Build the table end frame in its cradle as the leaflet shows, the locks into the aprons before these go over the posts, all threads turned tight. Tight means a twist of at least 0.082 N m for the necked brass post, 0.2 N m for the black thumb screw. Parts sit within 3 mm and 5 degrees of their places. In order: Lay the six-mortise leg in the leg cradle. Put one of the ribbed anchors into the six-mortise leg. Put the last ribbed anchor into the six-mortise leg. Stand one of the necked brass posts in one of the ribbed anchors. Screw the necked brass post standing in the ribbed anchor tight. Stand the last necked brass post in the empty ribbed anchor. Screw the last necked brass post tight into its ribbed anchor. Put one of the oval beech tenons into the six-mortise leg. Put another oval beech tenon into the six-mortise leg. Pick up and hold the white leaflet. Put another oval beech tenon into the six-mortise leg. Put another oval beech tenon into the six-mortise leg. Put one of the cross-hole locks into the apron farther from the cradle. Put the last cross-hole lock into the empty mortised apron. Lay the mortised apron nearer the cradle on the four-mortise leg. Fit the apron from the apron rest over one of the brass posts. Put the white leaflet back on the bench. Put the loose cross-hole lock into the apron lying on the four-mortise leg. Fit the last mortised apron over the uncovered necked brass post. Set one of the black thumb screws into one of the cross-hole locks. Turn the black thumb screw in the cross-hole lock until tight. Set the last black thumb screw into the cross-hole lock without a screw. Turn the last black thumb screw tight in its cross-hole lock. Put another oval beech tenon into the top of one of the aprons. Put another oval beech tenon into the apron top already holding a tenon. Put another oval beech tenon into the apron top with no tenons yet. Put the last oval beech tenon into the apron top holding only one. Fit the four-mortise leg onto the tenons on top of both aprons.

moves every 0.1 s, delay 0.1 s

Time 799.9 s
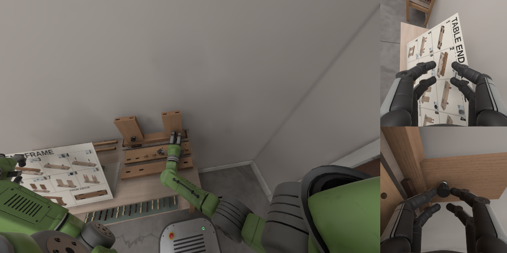C548 R481651368506501600505400501024t518481647i518521647m482512647r482486646e535619264 L352603291438571535497454589029t518523647i518477647m482477647r482522646e434617245

Rm500495500r500505500
Rm500495500r500505500
Rm500496500r500505500
Rr500505500
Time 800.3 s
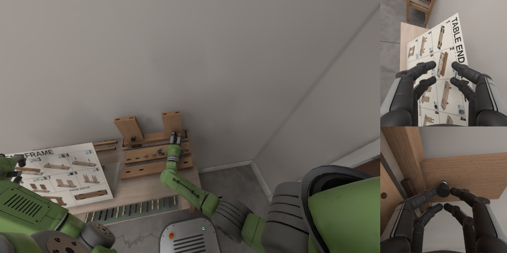C548 R481651368506501600505400501024t518481647i518521647m482506647r482491647e535619264 L352603291438571535497454589029t518523647i518477647m482477647r482522646e434617245

Rt500504499i500495499m500495498r500505498
Rt500516494i500478492m500479488r500520489
Rt500526487i500465481m500466476r500533477
Rt500530484i500460476m500461470r500537472
R501499499500500501500m500462471
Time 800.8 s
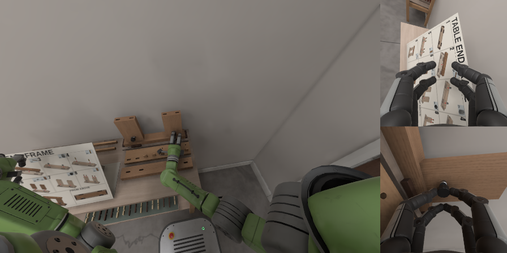C548 R481651368506501600505400501018t518483646i518517646m482504646r482494645e535619264 L352603291438571535497454589029t518523647i518477647m482477647r482522646e434617245

R501501499497500517500t500529484r500537473
R500504499494500538500
R499505499492500550500
R498505498491500553500
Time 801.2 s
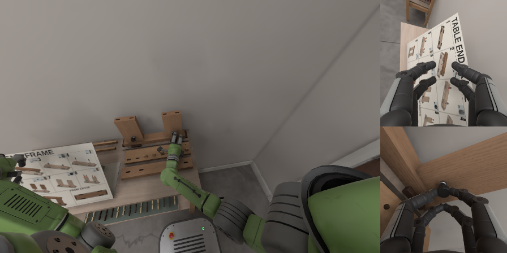C548 R481652369504509600538408507018t518484646i518518646m482504646r482495645e536619263 L352603291438571535497454589029t518523647i518477647m482477647r482522646e434617245

R497504498491500553500
R497503498492500553500
R496502498492500553500
R496501498491500553500
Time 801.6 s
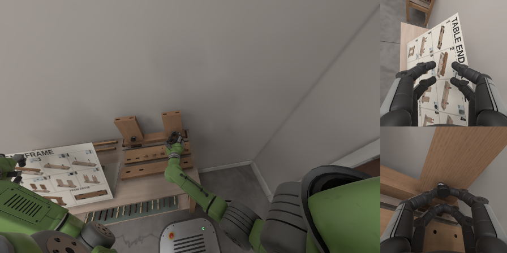C548 R479655368492521597590460516018t518484646i518518646m482504646r482495645e541621260 L352603291439571535497454589029t518523647i518477647m482477647r482522646e434617245

R496500498492500548500
R497500498494500541500
R498499498495500533500
R499499499496500526500
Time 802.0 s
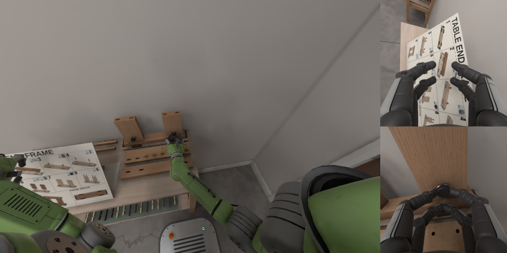C548 R476655368477522595596524517018t518484646i518518646m482504646r482495645e545625257 L351603291438571535497454589029t518523647i518477647m482477647r482522646e434617245

R499499499496501523500
R500499499496501522500
R500499499496500522500
R500499499497500522500
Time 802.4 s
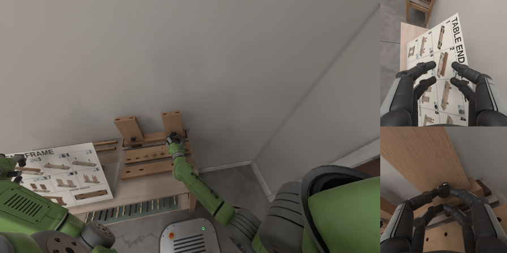C548 R475654368471520594583554514018t517484646i518518646m482504646r482495645e547628256 L352603292438571535497454589029t518523647i518477647m482477647r482522646e434617245

R500499499497500522500
R500499499496500522500
R500498499496500523500
R500498499496501523500
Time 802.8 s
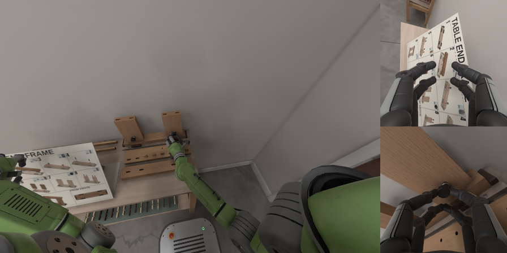C548 R474653367465515593563577511018t517484646i518518646m482504646r482495645e548631254 L351603292438571535497454589029t518523647i518477647m482477647r482522646e434617245

R500498499496501522500
R501498499496500522500t503529485i499461477
R502498499498500516500i498461477
Ri498462477
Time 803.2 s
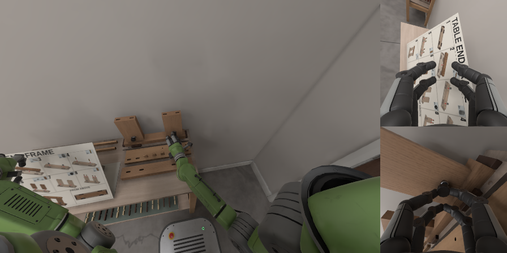C548 R473652367462509592537593506017t517484646i518517645m482504646r482495645e549635253 L352603292439571535497454589029t518523647i518477647m482477647r482522646e435617245

Ri498462477
Ri498462477
Rt501525487i498466482m500467477r500532478 Lt500498500i500502500m500502500r500499500
Rt501511496i499485494m500485492r500515493 Lm500503499
Rt500499500i500500501m500500501r500500501 Lt500489496i500515495m500516494r500485495
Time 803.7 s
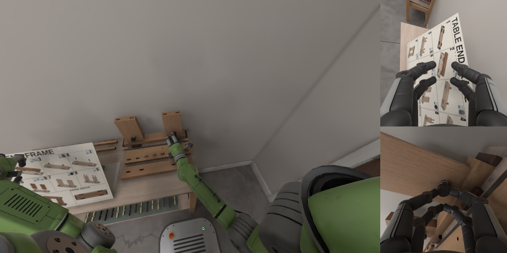C548 R473652367461508592535594506018t517483646i518517645m482504646r482494645e549637253 L352603291439571535497454589028t518522647i518478647m482478647r482522646e435617245

Ri500501500m500501500r500499500 Lt500497500i500503500m500504500r500497500
Rt501499500i500502500m500501500r500499500 Lt500493498i500509497m500509498r500491498
Rt500499500i500502500m500501499r500499499 Lt500503502i500496503m500495503r500505503
Rt500497499i500504499m500504499r500496499 Li500497502r500503502
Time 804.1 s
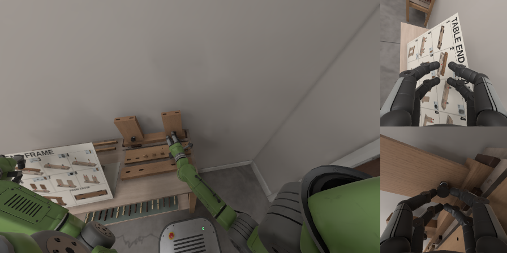C548 R473652367462508592534594506023t517480647i518519646m482507647r482492646e549637253 L351603292438571535497454589013t518515645i518486645m482487645r482514645e434617245

Rt501493499i500507500m500512500r500487500
Rt501493500i500505501m500515501r500487501
R501499499t501497501i500502501r500489501 Li500499500
Rt501502500i500498500m500507500 L502498499
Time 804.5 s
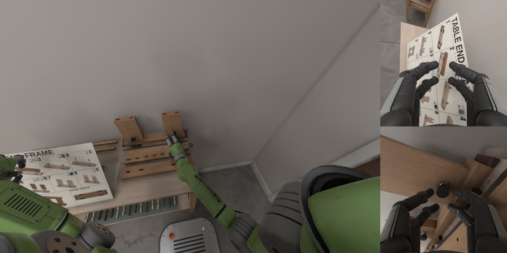C548 R473652367462508592534594506036t518473646i518525646m482518647r482481646e549637253 L351603292438571535497454589019t518518647i518482647m482482647r482518647e434617245

R502499495t501504500 L507491505499503500500
R503500490t500503500i500498500m500502500 L514483514499507499500
R504500484m500503500 L524478527499511498500e492486513
R505499479500501501500 L533479538500513496500e491488518
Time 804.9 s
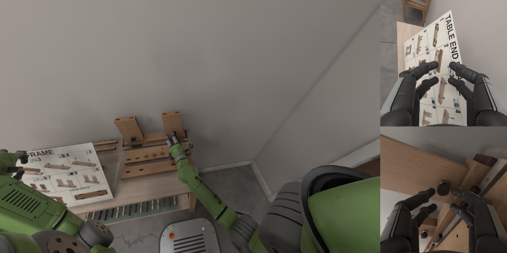C548 R474652365462508592534594506030t518477647i518523646m482521646r482478647e550637252 L355599296441572537502455589020t518518647i518482647m482482647r482518647e433614246

R509488483497507508500 L540482545502513495500e494490519
R515475492493514516500m500503500e504498497 L543488547503511494500e501490517
R523470502488521523500m500501500 L544493546504509493500
R532476508483525527500m500499500 L546497545505508491500
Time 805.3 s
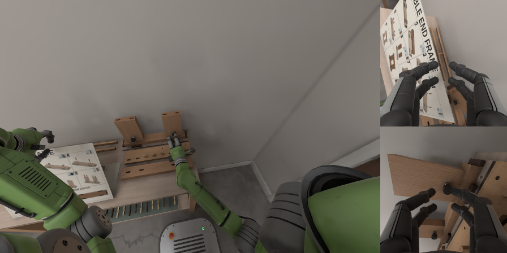C548 R479647360473510596520598495030t518477647i518523646m482524646r482478647e554636249 L371593315454575548513452587020t518518647i518482647m482482647r482518647e432610253

R541485511482528529500 L548500543506506489500
R549493512482529528500 L550505540506504488500
R556498511484529525500 L551509537505503486500
R559499510486529522500 L553513534503502485500
